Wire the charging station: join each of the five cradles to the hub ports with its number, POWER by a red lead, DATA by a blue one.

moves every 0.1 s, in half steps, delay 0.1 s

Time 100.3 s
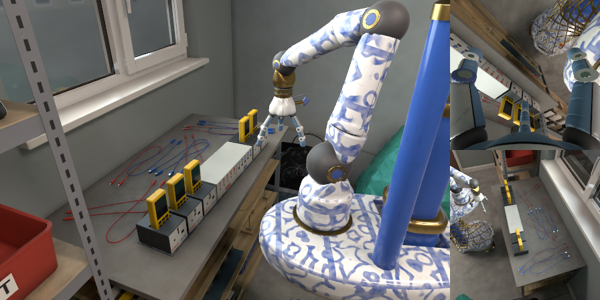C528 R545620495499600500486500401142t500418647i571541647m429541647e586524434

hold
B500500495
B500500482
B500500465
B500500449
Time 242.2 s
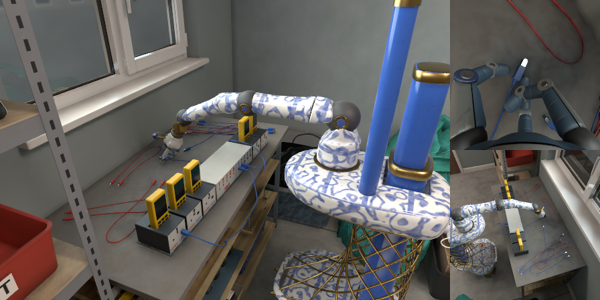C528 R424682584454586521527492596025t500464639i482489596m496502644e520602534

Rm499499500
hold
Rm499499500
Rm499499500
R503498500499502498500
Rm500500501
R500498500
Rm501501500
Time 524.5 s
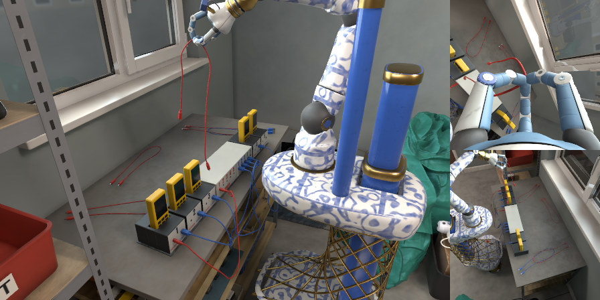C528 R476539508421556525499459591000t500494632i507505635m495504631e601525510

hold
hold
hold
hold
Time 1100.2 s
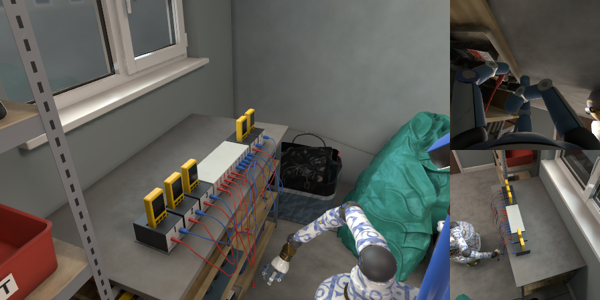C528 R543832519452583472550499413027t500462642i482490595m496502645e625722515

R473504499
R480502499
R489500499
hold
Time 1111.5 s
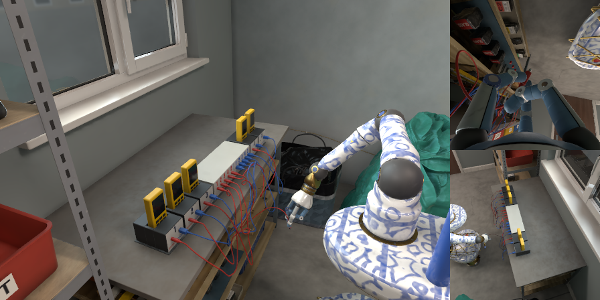C528 R563727511454584472549497413013t500494641i482490595m488511648e645615512

R500466500e500466500
R500466500e500466500
R500466500e500466500
R500466500e500468500
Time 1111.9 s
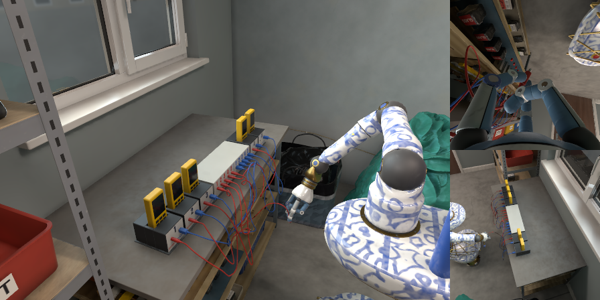C528 R563719511454584472549497413013t500494641i482490595m488511648e645607512

R500466500e503466500
R500470500e498470501
R500478500e498476501
R500484500e498484501
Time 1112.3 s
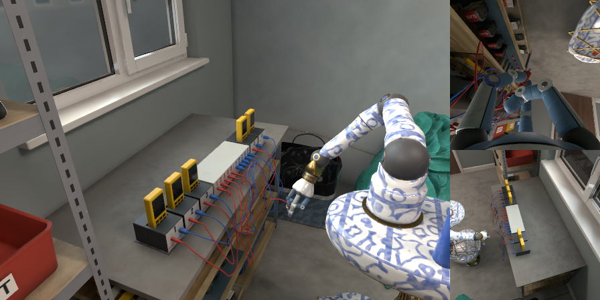C528 R563713511454584472549497413013t500494641i482490595m488511648e645601512

R500490500e500490500
Re500496500
hold
hold
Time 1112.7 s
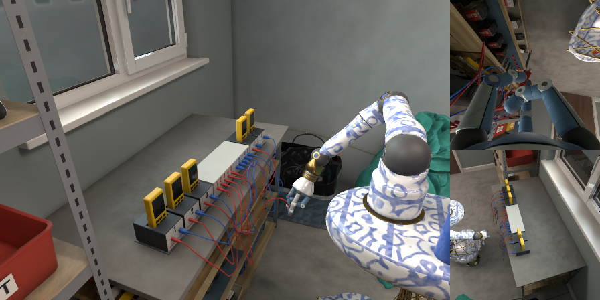C528 R563712511454584472549497413013t500494641i482490595m488511648e645600512

hold
R500490506508494503500
R501482510516488507500
R500474513522482510500
R500470518529478512500
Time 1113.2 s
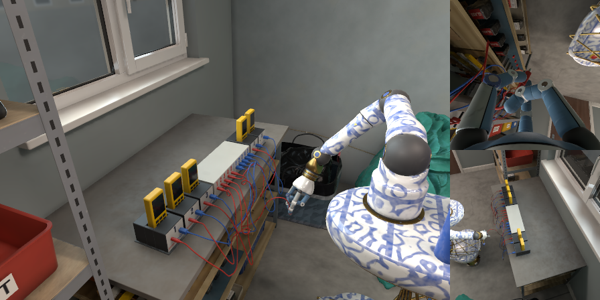C528 R563710512453585476554506416013t500494641i482490595m488511648e647597511

R500466521535474513500
R500462524536472514500
R501460526537472516500
R502460524537472516500
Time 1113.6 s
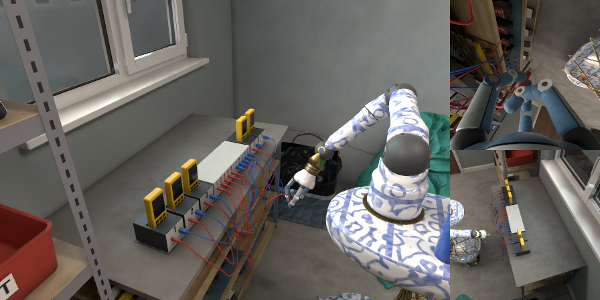C528 R563702517448584487567532433013t500494641i482490595m488511648e651591509

R502462524537472516500
R500462524537472516500
R500462524537472516500
R501462526539472514500
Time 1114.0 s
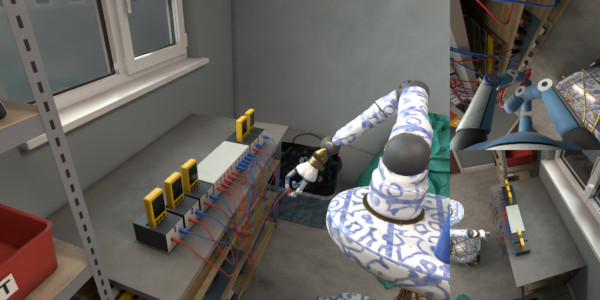C528 R563694523440580499574555461013t500494641i482490595m488511648e659589504

R501462526537472516500
R501462526537470516500
R501462526538470517500
R501462526538472517500
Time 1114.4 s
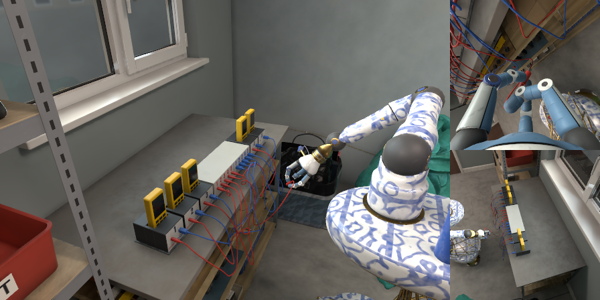C528 R563685529431572506572569496013t500494641i482490595m488511648e671599497

R502462527537472516500
R504462526537472516500
R501464526537472516500
R501464526539472514500
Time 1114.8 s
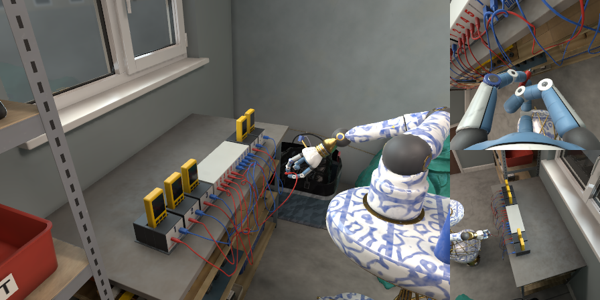C528 R563677534422562509561573531013t500494641i482490595m488511648e679615489

R501464526539472514500
R501462526538470517500
R502464527538470517500e492550491
R501466526537472516500e490522503
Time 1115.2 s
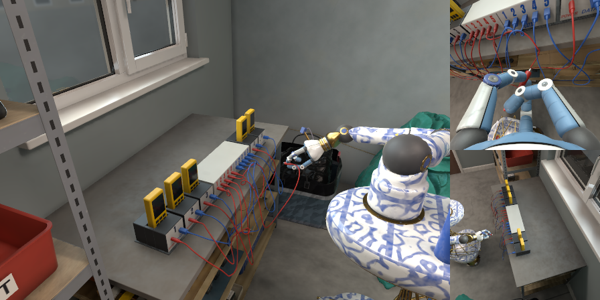C528 R563668540414550506542565563013t500494641i482490595m488511648e679629485

R498468523533476514500e488514508
R499474520528480511500e490512506
R500480516522484507500e491506508
R501484510515488505500e492504507
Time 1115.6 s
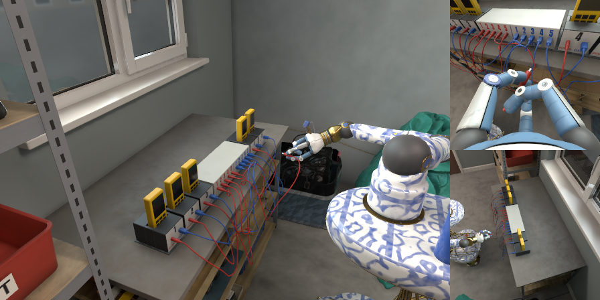C528 R563662545409541501524551582013t500494641i482490595m488511648e677631487

R500492506508494503500e495502504
hold
hold
hold
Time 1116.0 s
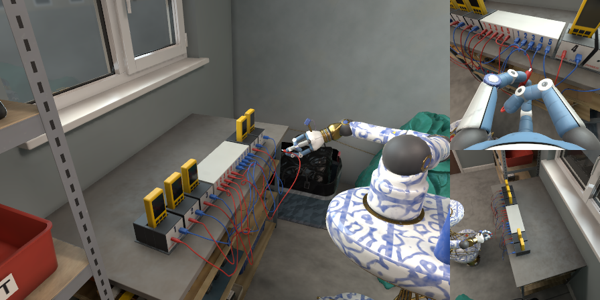C528 R563660546408539500520547586013t500494641i482490595m488511648e676631487

hold
hold
hold
hold
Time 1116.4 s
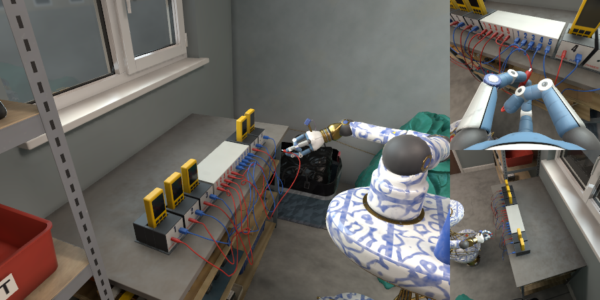C528 R563660546408539500520547586013t500494641i482490595m488511648e676631487

hold
hold
hold
B503494500
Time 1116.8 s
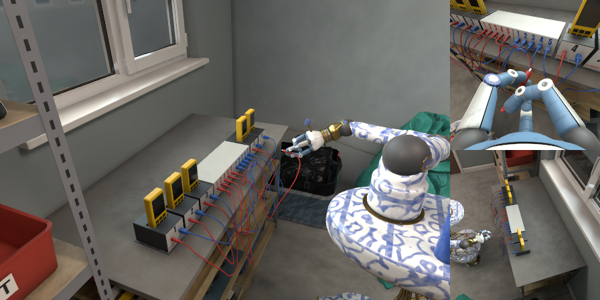C528 R563660546408539500520547586013t500494641i482490595m488511648e676631487

B508483500
B515470500
B520459500
B523451500
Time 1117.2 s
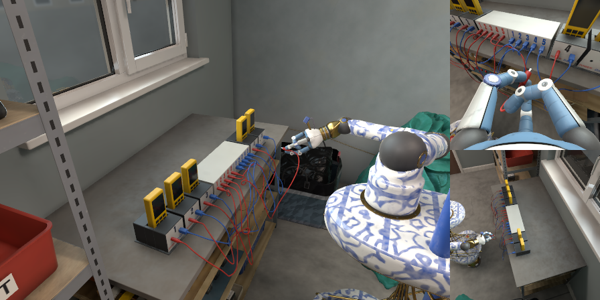C528 R563660556408539500520547586013t500494641i482490595m488511648e677631500

B524448499
B524449499
B522455500
B517465500
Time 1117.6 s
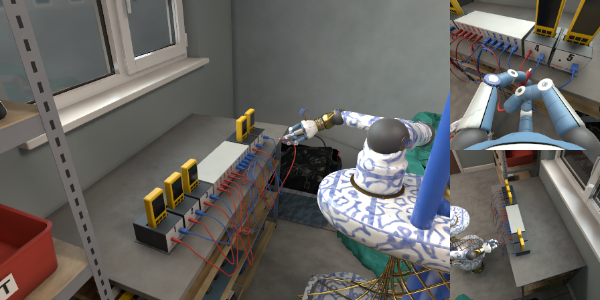C528 R564660581408539500520547586013t500494641i482490595m488511648e678631524

B511477500
hold
hold
hold
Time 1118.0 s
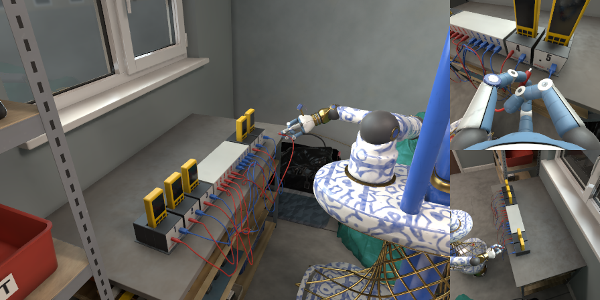C528 R564661590408539500520548586013t500494641i482490595m488511648e678631531

hold
hold
hold
hold
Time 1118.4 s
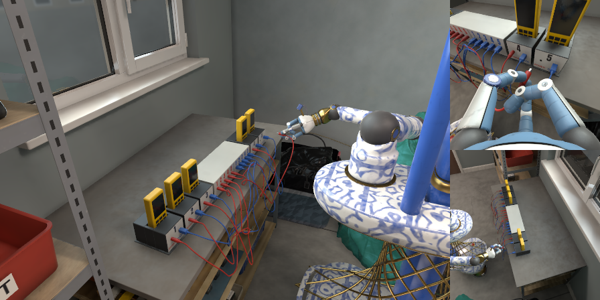C528 R564660589408539500520547586013t500494641i482490595m488511648e678631531

hold
hold
hold
R488512505497498497500
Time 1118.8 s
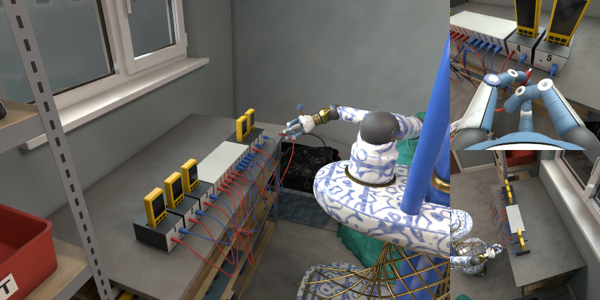C528 R564660589408539500520547586013t500494641i482490595m488511648e678631531

R475528514495498494500
R461542523495496491500
R454546523494496490500
R456538522496498493500
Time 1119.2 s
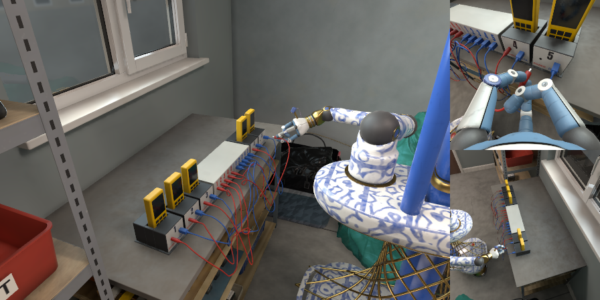C528 R557668593410544495520550584013t500494641i482490595m488511648e669632538

R465526517499500496500
R475516514
R482510510
R491504505500500500500
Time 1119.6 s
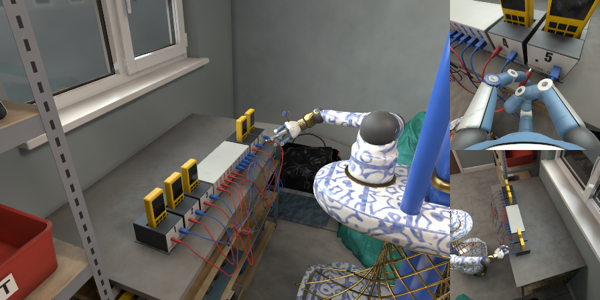C528 R551673596411546495521550584013t500494641i482490595m488511648e663633543

hold
R500500500
hold
R497500500
R493502504
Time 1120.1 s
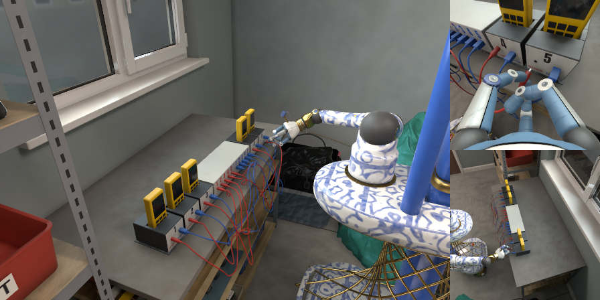C528 R550673597411546494521550584013t500494641i482490595m488511648e662633543

R485506507
R485504507
R488500505
R493500504
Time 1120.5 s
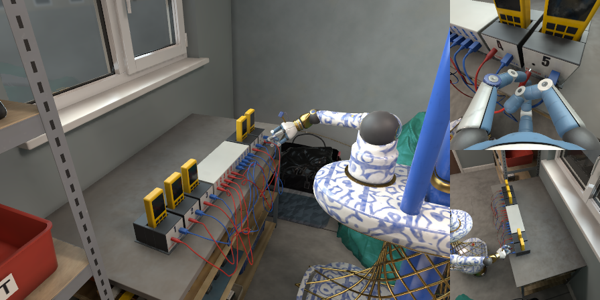C528 R548674598411546494521550584013t500494641i482490595m488511648e660634544

R494500502
hold
hold
hold
R497498503
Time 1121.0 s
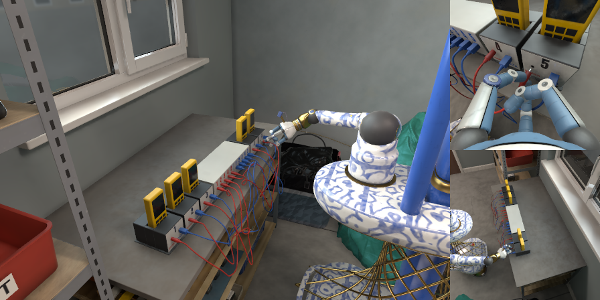C528 R547674598411546494521550584013t500494641i482490595m488511648e659634545

R495496504
R494498505501502502500
R493500504
R494500502500500500500
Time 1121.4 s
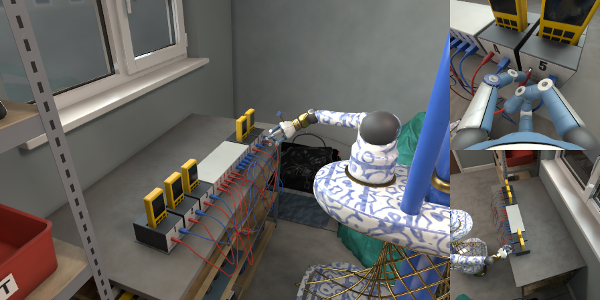C528 R546673599411545495521550584013t500494641i482490595m488511648e658634545

hold
R497500503
hold
hold
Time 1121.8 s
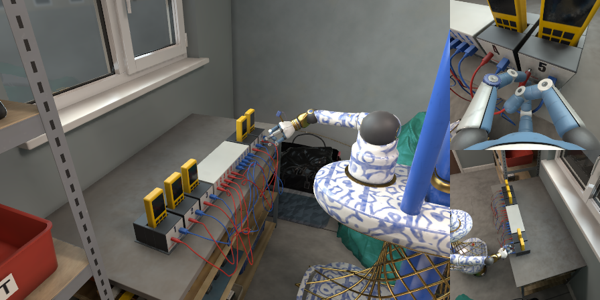C528 R545673600411546495521550584013t500494641i482490595m488511648e658634546

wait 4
R496500501
hold
R494500502
hold
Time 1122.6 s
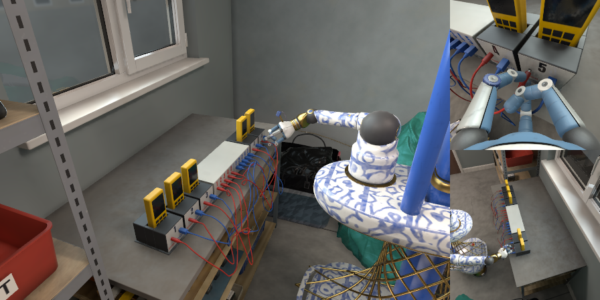C528 R545673600411546495521550584013t500494641i482490595m487511648e657634546

hold
hold
hold
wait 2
R497500503501500502500
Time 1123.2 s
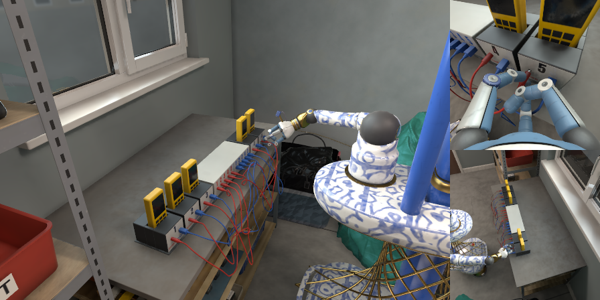C528 R545673600411546495521550584013t500494641i482490595m487510648e657634546

R495500504
R495500504501500502500
R494500502
R494500502500500503500
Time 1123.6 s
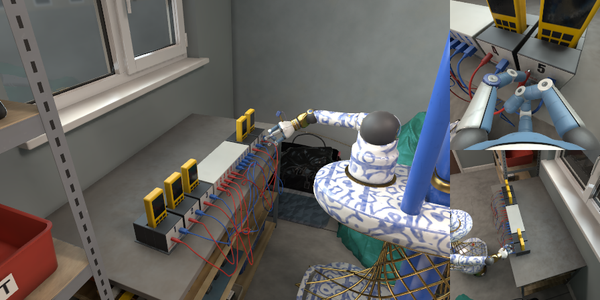C528 R545673600411545495520549585013t500493641i482490595m487510648e657634546

hold
hold
hold
hold
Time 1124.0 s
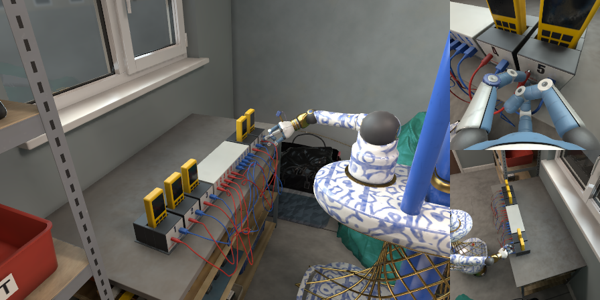C528 R545673600410544495520550584013t500493641i482490595m487510648e657635546

hold
hold
hold
R494500502
R493502504
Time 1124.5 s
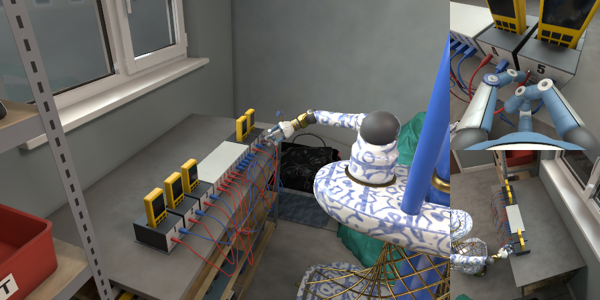C528 R545673600410544495519550584013t500493641i482490595m487509648e657635546

hold
R491502505
hold
hold
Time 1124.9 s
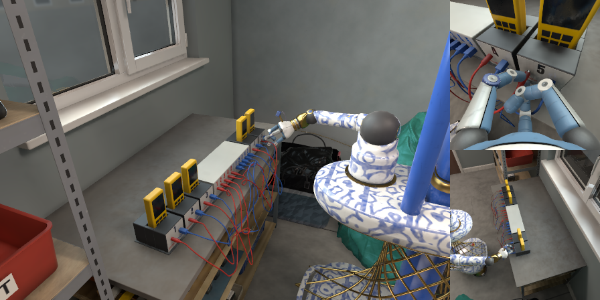C528 R544673600410544495519550584014t500493642i482490595m486508648e656635546

hold
hold
hold
hold
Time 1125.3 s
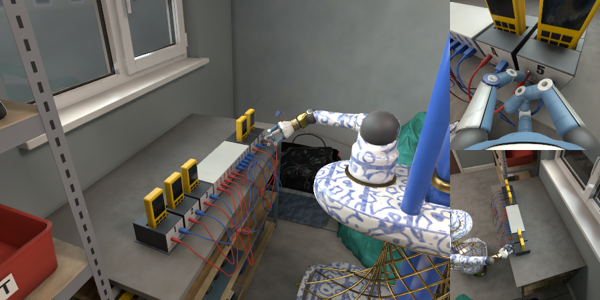C528 R544673600410544495519550584014t500493642i482490595m486508648e656635546

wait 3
R493502504
R491502505
hold
R491502505
hold
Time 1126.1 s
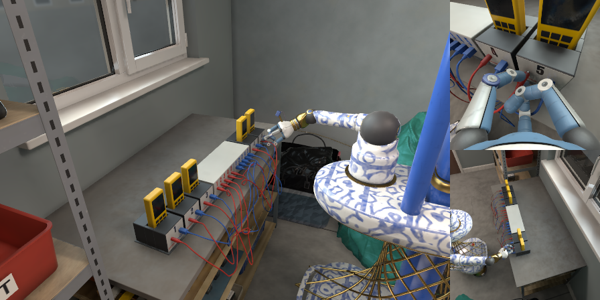C528 R544673600410544495519550584014t500492642i482490595m485508648e656635546

hold
R491502505
R491502508
hold
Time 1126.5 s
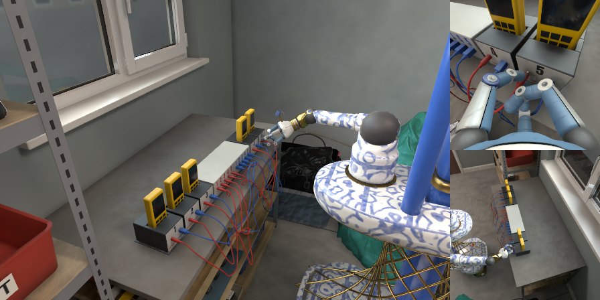C528 R544673601410544495519550584015t500492642i482490595m485507648e655635546

R491502505501500502500
R491502505
hold
hold
Re495496504
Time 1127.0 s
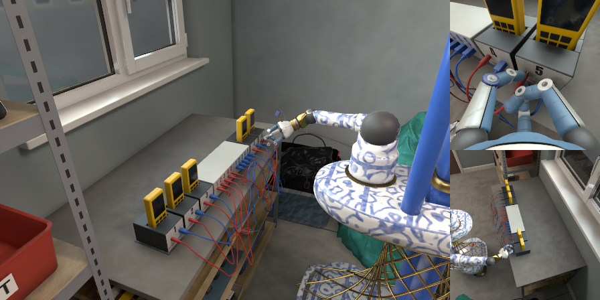C528 R544673601410544494519550585015t500492642i482490595m484506648e655636546

R490502506501502502500e495490507
R490502506503500503500e495490507
R491502508e494494505
hold
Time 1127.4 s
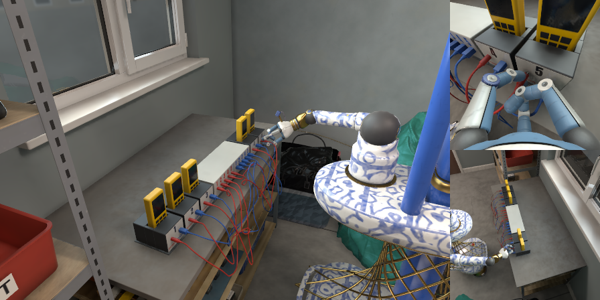C528 R544673601410542494517549585015t500492642i482490595m484505648e655634547

hold
hold
hold
R492502507501502502500
R491502508503502503500
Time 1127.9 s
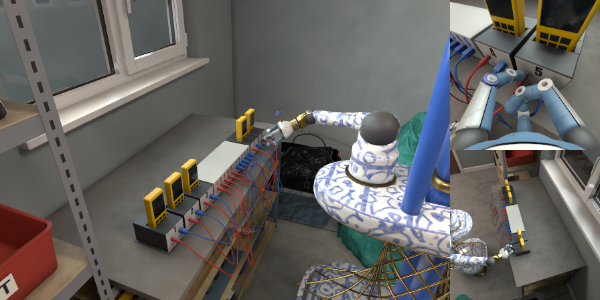C528 R543673601410542494517549585015t500492642i482490595m483505648e655634547

R491502508503502503500
R491502508501502504500
hold
hold
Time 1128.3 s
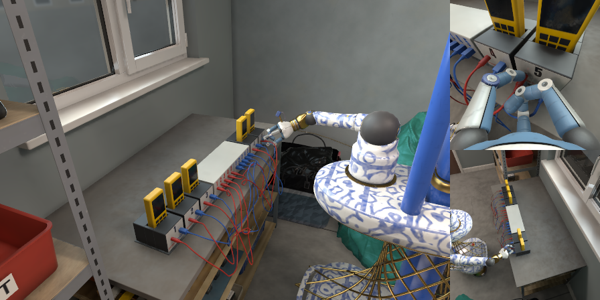C528 R543673601409540494516549586016t500492642i482490595m483504648e655635547

hold
hold
R492502509
R492502509501502502500
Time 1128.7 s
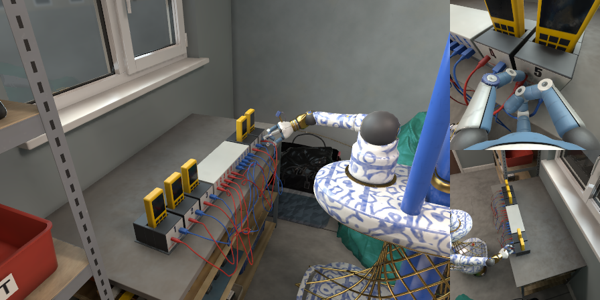C528 R543673601409540494516549586016t500491642i482490595m482503648e655635547

R492504509503502503500
hold
hold
hold
